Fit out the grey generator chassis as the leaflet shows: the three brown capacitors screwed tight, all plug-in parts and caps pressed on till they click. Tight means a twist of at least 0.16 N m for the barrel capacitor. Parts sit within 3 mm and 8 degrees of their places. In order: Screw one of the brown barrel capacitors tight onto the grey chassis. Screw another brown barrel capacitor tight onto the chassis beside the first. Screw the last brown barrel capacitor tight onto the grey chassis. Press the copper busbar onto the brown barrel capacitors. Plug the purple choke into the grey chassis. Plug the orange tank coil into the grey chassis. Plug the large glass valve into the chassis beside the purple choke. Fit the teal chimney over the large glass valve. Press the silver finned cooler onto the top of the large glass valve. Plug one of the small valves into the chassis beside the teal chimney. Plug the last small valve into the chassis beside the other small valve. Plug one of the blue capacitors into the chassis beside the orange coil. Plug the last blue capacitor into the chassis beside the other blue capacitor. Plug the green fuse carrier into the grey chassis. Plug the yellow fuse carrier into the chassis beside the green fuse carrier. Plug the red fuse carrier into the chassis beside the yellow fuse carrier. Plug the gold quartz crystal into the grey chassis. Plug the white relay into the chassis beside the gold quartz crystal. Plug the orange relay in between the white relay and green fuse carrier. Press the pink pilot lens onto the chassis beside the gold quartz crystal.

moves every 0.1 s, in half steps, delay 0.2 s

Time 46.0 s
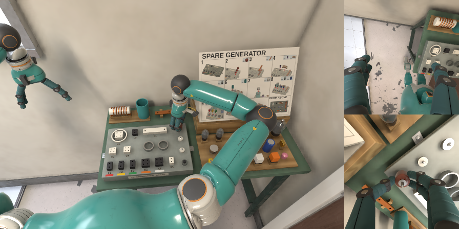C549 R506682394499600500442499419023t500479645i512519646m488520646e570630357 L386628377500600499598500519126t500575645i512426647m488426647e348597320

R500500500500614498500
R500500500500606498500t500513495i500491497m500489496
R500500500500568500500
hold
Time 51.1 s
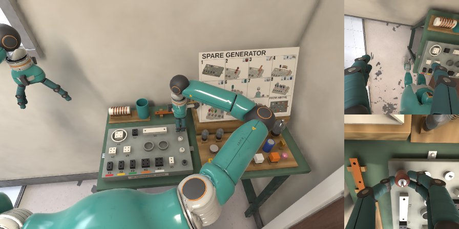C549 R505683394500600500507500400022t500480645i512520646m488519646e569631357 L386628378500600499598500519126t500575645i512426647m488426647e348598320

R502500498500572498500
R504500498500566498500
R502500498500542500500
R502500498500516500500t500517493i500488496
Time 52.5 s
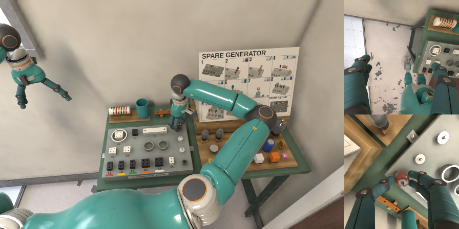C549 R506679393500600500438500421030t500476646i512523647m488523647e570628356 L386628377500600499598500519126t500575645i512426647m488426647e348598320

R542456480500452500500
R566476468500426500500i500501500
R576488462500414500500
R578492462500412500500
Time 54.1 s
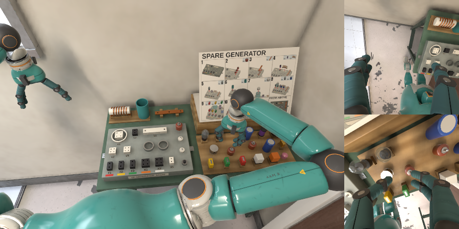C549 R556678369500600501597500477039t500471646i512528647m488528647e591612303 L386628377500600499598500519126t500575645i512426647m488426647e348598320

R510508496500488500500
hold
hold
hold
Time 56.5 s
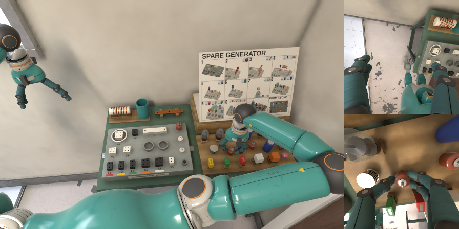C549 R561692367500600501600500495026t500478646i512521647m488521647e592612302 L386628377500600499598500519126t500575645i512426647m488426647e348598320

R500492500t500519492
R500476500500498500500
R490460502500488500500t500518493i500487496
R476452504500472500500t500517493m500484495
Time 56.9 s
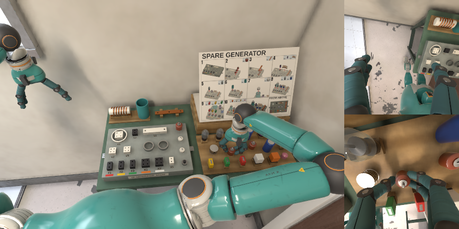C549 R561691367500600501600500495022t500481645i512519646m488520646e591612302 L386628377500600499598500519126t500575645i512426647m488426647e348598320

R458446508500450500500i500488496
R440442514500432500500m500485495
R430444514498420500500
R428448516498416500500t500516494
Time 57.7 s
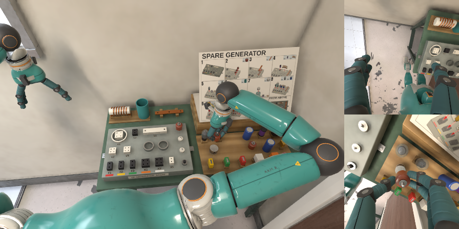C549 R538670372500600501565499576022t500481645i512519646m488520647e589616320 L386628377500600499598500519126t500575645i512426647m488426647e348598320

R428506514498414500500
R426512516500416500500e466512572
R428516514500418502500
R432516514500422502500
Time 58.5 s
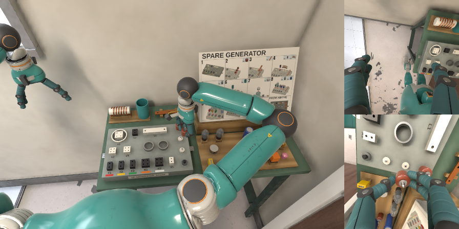C549 R510673378500600500457499590022t500481645i512519646m488520647e577622347 L386628377500600499598500519126t500575645i512426647m488426647e348598320

R500518500
hold
hold
hold
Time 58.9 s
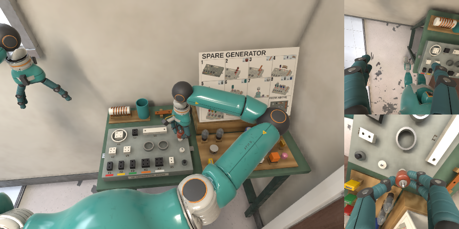C549 R507678378499600500446499584022t500481645i512519646m488520647e575625350 L386628377500600499598500519126t500575645i512426647m488426647e348598320

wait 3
R500502500502500500500
R500506500504500500500
R500510498504500500500
R500512498
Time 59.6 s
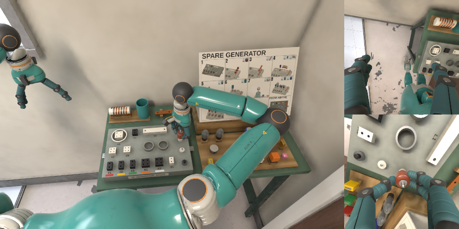C549 R507678378499600501446498584022t500481645i512519646m488520647e576625349 L386628377500600499598500519126t500575645i512426647m488426647e348598320

R500512500
R500512500
R500512500
R500510500
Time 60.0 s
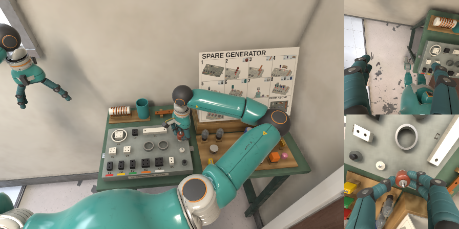C549 R507681378499600503446497584022t500481645i512519646m488520647e576626349 L386628377500600499598500519126t500575645i512426647m488426647e348598320

R500500500t500516494i500489497m500485495
hold
R500500500
hold
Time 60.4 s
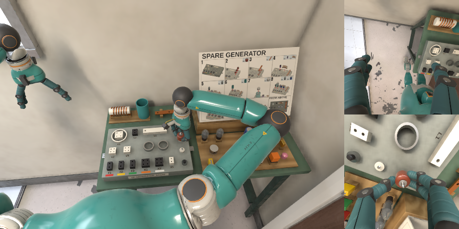C549 R507682378499600503446497584022t500480645i512519646m488520646e576626349 L386628377500600499598500519126t500575645i512426647m488426647e348598320

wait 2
R498502500500548500500
R498502500500598500500
R498502500500616500500
R496502500500616500500e494496506
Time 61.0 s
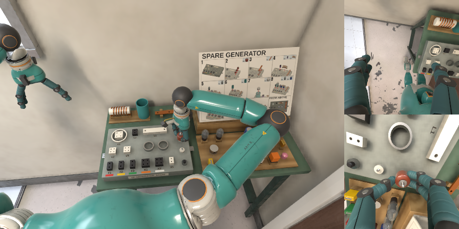C549 R507682378499600503468497595022t500480645i512519646m488520646e576626349 L386628377500600499598500519126t500575645i512426647m488426647e348598320

R498502502500616502500t500515495
R498502502500616502500
R498502502500618500500
R498502502500618500500e494494504
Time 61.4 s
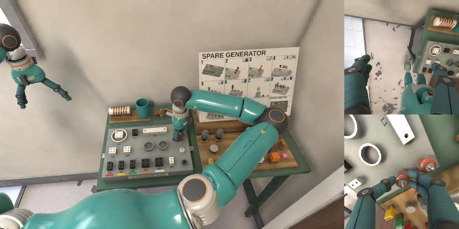C549 R506682379500600502552498585022t500480645i512519646m488520646e575626350 L386628377500600499598500519126t500575645i512426647m488426647e348598320

R498502502500616500500t500514495i500491497m500486495
R500502502500616500500t500513495m500487495
R500502502500616502500
R500502502500618502500e502494496
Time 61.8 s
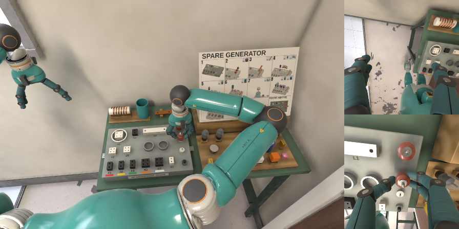C549 R506682379501600500600499503022t500480645i512519646m488520646e574625351 L386628377500600499598500519126t500575645i512426647m488426647e348598320

R500502502500616500500
R500502500500616500500t500515495i500489497m500485495
R500502500500616500500
R502502500500616500500t500515494e504492494
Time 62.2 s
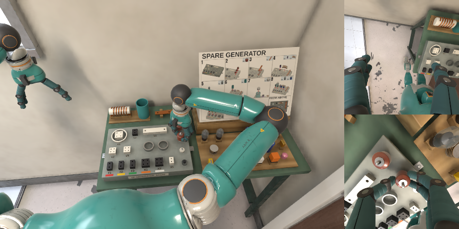C549 R506682380500600499574499432022t500480645i512520646m488521646e574624351 L386628377500600499598500519126t500575645i512426647m488426647e348598320

R502502500500616502500
R500502500500618502500t500514495
R500502498498618500500
R500502498498616500500
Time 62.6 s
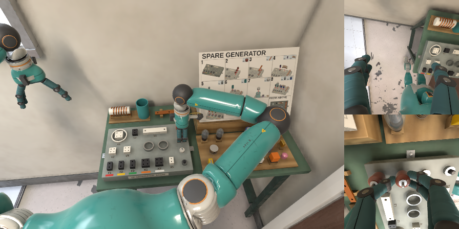C549 R507682380498600499495499400022t500481645i512520646m488521646e575623349 L386628377500600499598500519126t500575645i512426647m488426647e348598320

R500502498500616500500i500490497m500486495e502492494
R500502498500618500500t500513495i500491497
R500502498500616500500m500487495
R500502498500608500500m500487496
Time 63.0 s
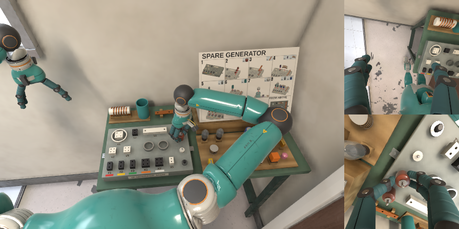C549 R507682379497600500414498450022t500480645i512519646m488520646e576622348 L386628377500600499598500519126t500575645i512426647m488426647e348598320

R500502500500568500500
R500502500500524500500
hold
hold
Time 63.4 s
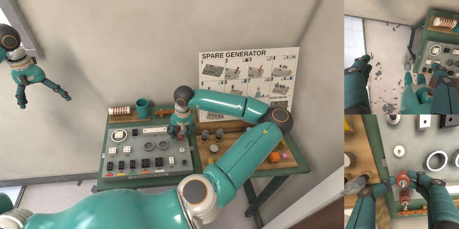C549 R507682379498600501400498499022t500480645i512519646m488520646e576622348 L386628377500600499598500519126t500575645i512426647m488426647e348598320

R498502502t500511496i500493498m500490497
R498502502500496498500t500504499i500498499m500496499
R498502502500490498500t500499500i500501500m500501500
R498502502500480498500t500498500i500502500m500502500
R500502502500444500500t500497500i500503500m500504500e498496500
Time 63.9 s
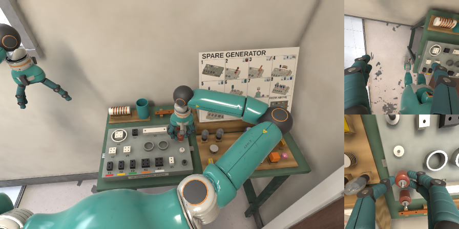C549 R507682379498600501400498498024t500479645i512520646m488520646e576622348 L386628377500600499598500519126t500575645i512426647m488426647e348598320

R500502502500404500500m500503500
R498498502500388500500m500501500
R498500502500386500500t500499500
R500500502502386500500i500501500m500501500
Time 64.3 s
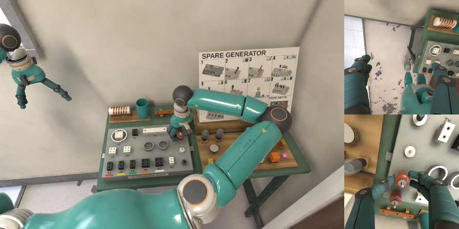C549 R507682379499600500414499449030t500476646i512523646m488524646e575622349 L386628377500600499598500519126t500575645i512426647m488426647e348598320

R500500502502386500500t500499500e500500500
R498500500500386500500i500501501
R498500500500386500500
R500500500502384500500
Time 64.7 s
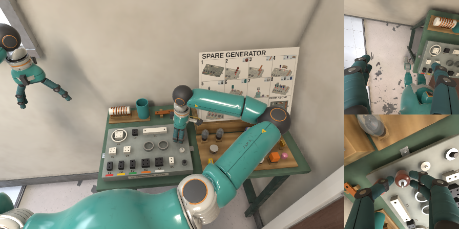C549 R506682379498600500493500400032t500475646i512524646m488525646e575623349 L386628377500600499598500519126t500575645i512426647m488426647e348598320

R500500500502384500500e500502500
R498500498500386498500
R498500498500386500500
R498500498500386500500e500498500
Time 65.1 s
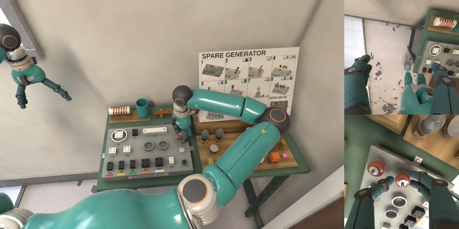C549 R506682379499600501572501430032t500475646i512524647m488525646e575624350 L386628377500600499598500519126t500575645i512426647m488426647e348598320

R500500498502386500500
R500500498502386500500
R500502498500386500500
R500500500500384500500
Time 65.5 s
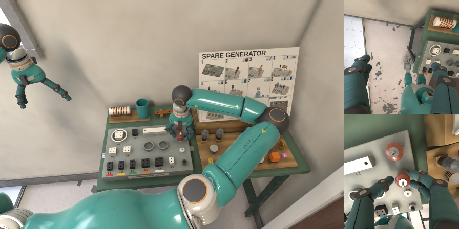C549 R506682379499600501600501498032t500475646i512524647m488525646e575624350 L386628377500600499598500519126t500575645i512426647m488426647e348598320

R500500500500386500500e500502500
R500500498500386500500
R502500498502386500500
R502500500502384500500e502500498
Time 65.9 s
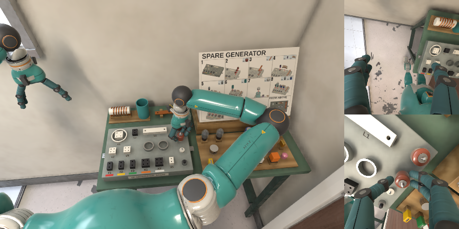C549 R506682379499600500566501575032t500475646i512524647m488525646e575625350 L386628377500600499598500519126t500575645i512426647m488426647e348598320

R502500500500384500500
R502500500500386500500
R502502500500386500500
R502500500502386498500e500502500
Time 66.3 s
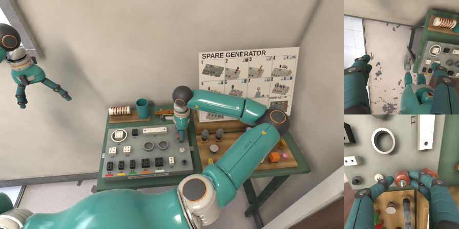C549 R506682379498600500485499599032t500475646i512524647m488525646e576626350 L386628377500600499598500519126t500575645i512426647m488426647e348598320

R500500502502394500500
R500498502500434500500
R500500500500476500500
R500500500500496500500
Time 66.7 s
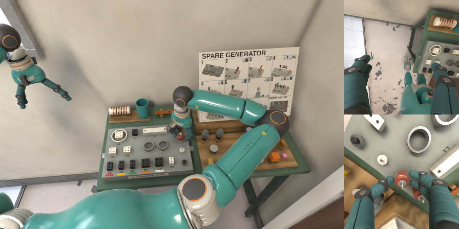C549 R507682379498600501418498557032t500475646i512524647m488525646e576627350 L386628377500600499598500519126t500575645i512426647m488426647e348598320

R500500500
Rt500504500i500496500m500496500
R500498500500502498500t500505500
R500498500498504498500t500501500i500499500m500499500
R500498500498508500500t500508498i500494498m500495499
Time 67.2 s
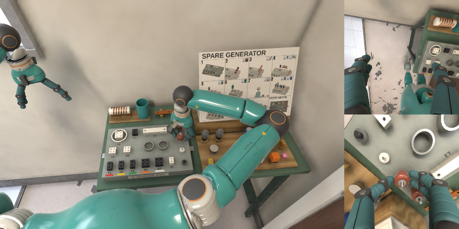C549 R507682379499600501417498556029t500476646i512522647m488523646e576627350 L386628377500600499598500519126t500575645i512426647m488426647e348598320

R500498500500520500500t500514494i500489496m500490497
R500500500500556500500t500518493i500486495m500487496
R498500500500594500500t500515494i500488496m500489496e498494500
R498498500500610500500t500515494i500488496m500489496
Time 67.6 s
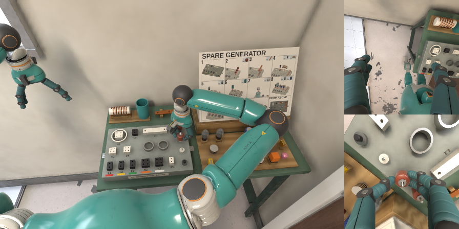C549 R507682379499600500425499566023t500480645i512520646m488520646e576627350 L386628377500600499598500519126t500575645i512426647m488426647e348598320

R498498500500614500500t500515495m500489497
R498498500500616498500i500489497e496492502
R498498500500616498500t500514495m500490497
R498500500500614500500t500513495
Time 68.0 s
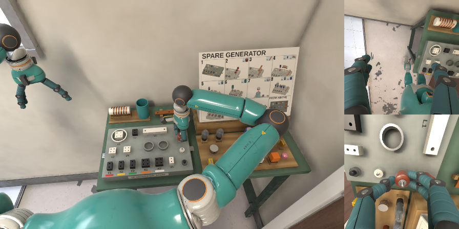C549 R507682379499600500498500600023t500480645i512519646m488520646e575626350 L386628377500600499598500519126t500575645i512426647m488426647e348598320

R500500500500614500500t500511496i500491497m500491497
R500498500500614500500t500510497i500492498m500492498
R500500500500614500500t500509497m500493498e498490498
R500500502500616500500i500493498m500494498
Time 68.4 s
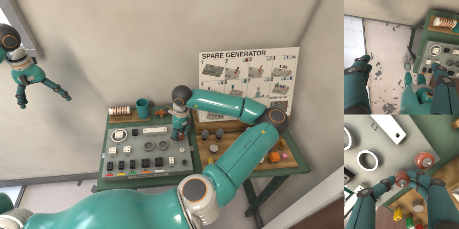C549 R506682379499600500575501566023t500480645i512519646m488520646e575626350 L386628377500600499598500519126t500575645i512426647m488426647e348598320

R500500500500616498500t500508497
R500500500500614498500t500507497i500494498m500495498
R500500502500614500500t500507498
R500500500500614500500e500492498
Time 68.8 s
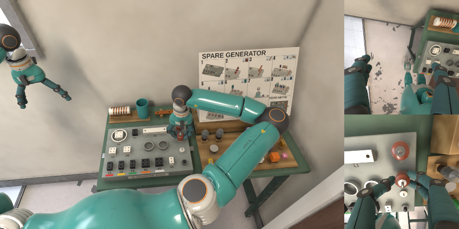C549 R506682379499600500600501497023t500479645i512520646m488520646e575624350 L386628377500600499598500519126t500575645i512426647m488426647e348598320

R500498500500616500500t500510497i500492498m500492498
R500500500500614500500t500512496i500491498
R500500500500614500500i500491497m500492498
R502500500500614500500t500510497
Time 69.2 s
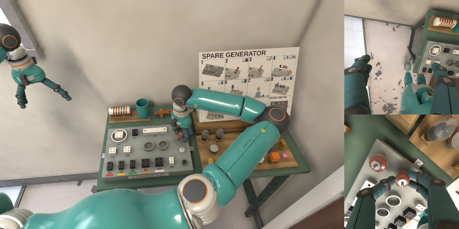C549 R506682379499600500562500422023t500479645i512519646m488520646e575623350 L386628377500600499598500519126t500575645i512426647m488426647e348598320

R502500500500614500500t500509497i500493498m500494498e498494498
R500500500500616498500t500508497i500494498
R500500500500616498500t500507498m500495499
R500500500500616500500i500495499
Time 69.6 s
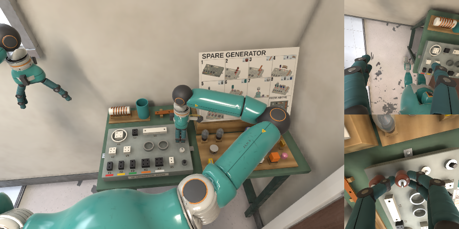C549 R507682379499600500471500404023t500479645i512519646m488520646e575623349 L386628377500600499598500519126t500575645i512426647m488426647e348598320

R502500500500614500500e502494496
R502500498500614500500
R500500498500608500500
R500500500500566500500t500506498m500496498
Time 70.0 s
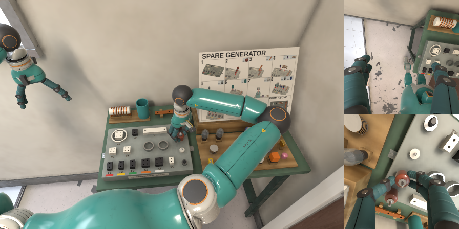C549 R507682379499600500408499461024t500479645i512520647m488520646e575622349 L386628377500600499598500519126t500575645i512426647m488426647e348598320

R500500500500524500500t500505499i500496499m500496499
Rm500497499
hold
Rt500504499i500497499m500497499
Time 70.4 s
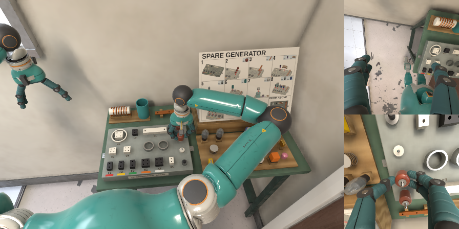C549 R507682379499600500400499500024t500479646i512520647m488521646e575622349 L386628377500600499598500519126t500575645i512426647m488426647e348598320

Rt500501500i500499500m500499500
R500500500502496500500t500499500i500501500m500501500
R500500500502492500500t500498500i500502500m500502500
R500500500500480500500t500497500i500503500m500504500
R500500502500444500500t500497500i500503500e498496500
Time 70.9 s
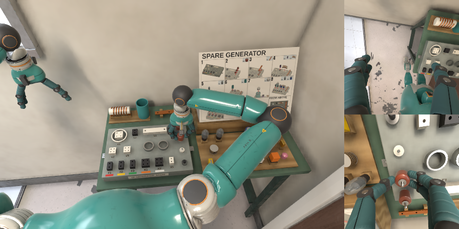C549 R507682379499600501400499498026t500478646i512521647m488521646e575622349 L386628377500600499598500519126t500575645i512426647m488426647e348598320

R500500502500406500500i500503500m500501500
R498500502500388500500
R498500500500386500500
R498500502500386500500
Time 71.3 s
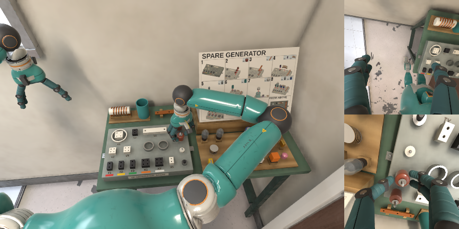C549 R507682379499600500420499440033t500474646i512524647m488524646e575622349 L386628377500600499598500519126t500575645i512426647m488426647e348598320

R500500500500386500500t500500499e496498502
R500500500500386500500
R498500500502386500500
R498500500502384500500
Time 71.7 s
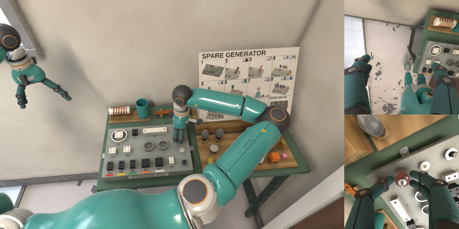C549 R507682379499600500482500402033t500474646i512525647m488524646e575623349 L386628377500600499598500519126t500575645i512426647m488426647e348598320

R500500500500384498500
R500500500500386498500e498500502
R498500498500386500500
R498500498500384500500
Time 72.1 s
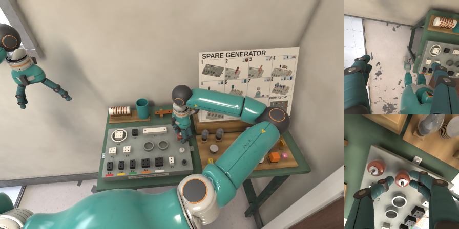C549 R506682379499600501564501423033t500474645i512525647m488524646e575624350 L386628377500600499598500519126t500575645i512426647m488426647e348598320

R500500498500386500500
R500500498500386500500e500502500
R500500498500384500500
R500500500500384500500
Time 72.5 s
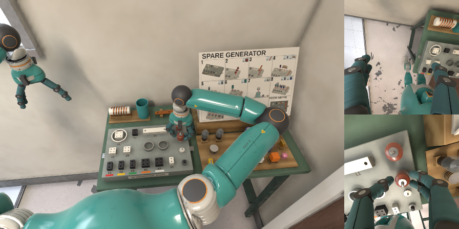C549 R506682379499600501600501509033t500474645i512525647m488524646e575625350 L386628377500600499598500519126t500575645i512426647m488426647e348598320

R500500498500386500500e500502500
R502500498500386500500
R502500500500386500500
R502500500500386500500e502500498
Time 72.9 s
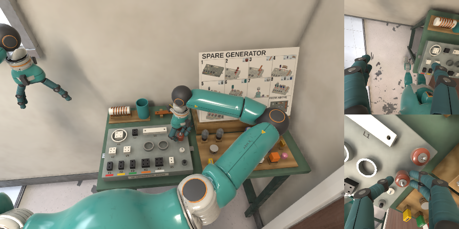C549 R506682379499600501566500575033t500474645i512525647m488524646e575625350 L386628377500600499598500519126t500575645i512426647m488426647e348598320

R502500500500386500500
R502500500500386500500
R500502500500386500500
R500500500500384500500e500500500
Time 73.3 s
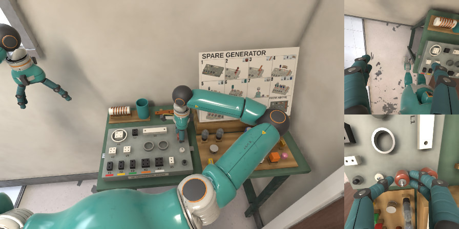C549 R507682379499600500475499597033t500474645i512525647m488524646e576626350 L386628377500600499598500519126t500575645i512426647m488426647e348598320

R502500500500392500500
R500500502500434500500
R500500502500478500500
R500500500
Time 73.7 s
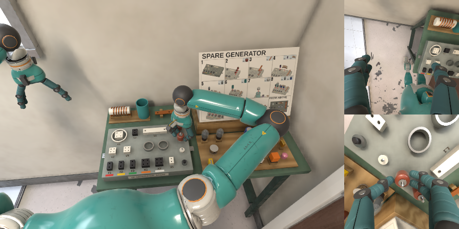C549 R507682379499600500419499559033t500474645i512525647m488524646e576626350 L386628377500600499598500519126t500575645i512426647m488426647e348598320

hold
Rt500503500i500495499m500496500
Rt500504500
R500500500502502498500t500504500i500496500
R500500500502508498500t500507498i500494498m500494498
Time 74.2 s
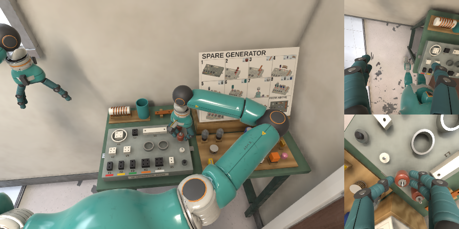C549 R507682379499600500417499556029t500476645i512523647m488522646e576627350 L386628377500600499598500519126t500575645i512426647m488426647e348598320

R500500498500520500500t500517493i500486495m500486495
R500500498500556502500t500525488i500480492m500480492
R498500498500594500500t500522491i500483494m500482494
R498500500500612500500e500494500
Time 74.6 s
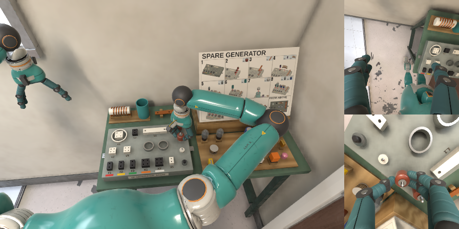C549 R507682379499600501431499572022t500480644i512519646m488519646e576627350 L386628378500600499598500519126t500575645i512426647m488426647e348598320

R498500500500614500500t500520492m500483494
R498500500500614500500t500519493i500485495m500484495
R498500500500614502500t500518493i500486495m500485495
R498500500500616502500t500517493m500486495e500494498
